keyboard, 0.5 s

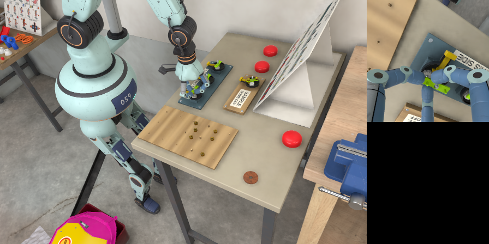R -76 710 810, -1 100 0, 54 0 84, 12, tips 0 -14 132, 13 7 132, -12 6 132. Base. Camera 744, -11 72 68, 99 16 0

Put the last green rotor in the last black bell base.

> f9 x4
